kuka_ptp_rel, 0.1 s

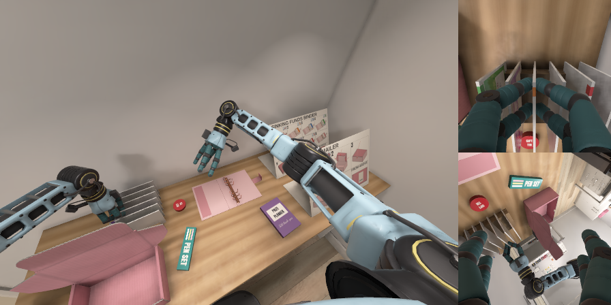R joints 69 21 -57 54 -68 102 45, 512 -59 1075, -45 64 -62, -83 -5 55, 112, tips 19 -66 131, 19 66 131, -19 66 131, -19 -66 131. L joints 67 48 -80 80 -104 80 40, 532 291 909, 0 0 -100, 99 15 0, 0, tips 19 6 130, 19 -7 131, -19 -7 131, -19 7 131. Torso joints 778. Base. Camera 134 -27 1484, 69 -24 -68, -33 -94 0

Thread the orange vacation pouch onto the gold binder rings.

; hold
